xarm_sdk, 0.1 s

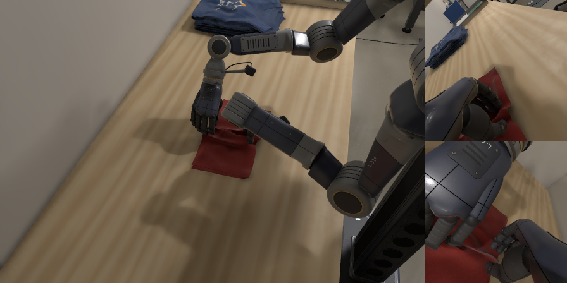R 516 4 31, 1 0 -100, 1 100 0, 22, tips 15 28 125, 21 65 125, 4 65 126, -13 66 121, -28 68 109. L 391 4 30, 0 0 -100, 1 100 0, 22, tips 15 -28 124, 21 -65 125, 4 -65 125, -12 -66 121, -28 -68 109. Base. Camera 280 662 778, 22 -61 -76, -95 -31 -3
right.set_servo_cartesian([516.4, 3.8, 30.5, 179.9, 0.3, 179.7])
right.set_gripper_position(193)
right.move_thumb(15.1, 28.3, 124.6)
right.move_index(21.0, 65.1, 125.2)
right.move_middle(3.8, 65.2, 125.6)
right.move_ring(-12.6, 65.7, 121.5)
right.move_little(-27.8, 67.6, 109.2)
left.set_servo_cartesian([391.3, 4.1, 29.6, -180.0, -0.3, 179.7])
left.set_gripper_position(198)
left.move_thumb(15.1, -28.1, 124.0)
left.move_index(21.0, -65.5, 125.4)
left.move_middle(4.3, -65.4, 125.5)
left.move_ring(-12.3, -66.1, 121.4)
left.move_little(-27.8, -67.8, 109.3)
base.move(0.0, 0.0, 0.0)

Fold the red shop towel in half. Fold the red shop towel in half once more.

right.set_servo_cartesian([515.8, 3.2, 50.4, 180.0, 0.1, 179.5])
right.set_gripper_position(340)
right.move_thumb(15.1, 19.3, 124.6)
right.move_index(21.0, 74.0, 125.2)
right.move_middle(3.8, 74.2, 125.6)
right.move_ring(-12.6, 74.6, 121.5)
right.move_little(-27.8, 76.5, 109.2)
left.set_servo_cartesian([391.8, 6.0, 50.2, -180.0, -0.2, 179.7])
left.set_gripper_position(346)
left.move_thumb(15.1, -19.2, 124.0)
left.move_index(21.0, -74.4, 125.4)
left.move_middle(4.3, -74.4, 125.4)
left.move_ring(-12.3, -75.0, 121.3)
left.move_little(-27.8, -76.7, 109.3)
